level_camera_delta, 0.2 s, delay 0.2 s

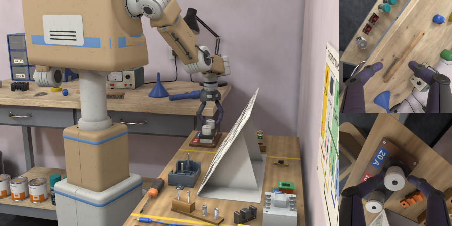R 171 507 1742, 1 100 0, 96 -1 29, 46, tips 0 -32 146, 0 31 146. L -398 358 2004, -2 82 57, -47 -51 72, 49, tips 0 33 146, 0 -32 147. Base. Camera 578, 0 26 97, 100 2 0

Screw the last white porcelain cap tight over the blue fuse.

R500500500500391501501t500499500i500500500 L500500500500500500501t500500500i500500500 B500500500
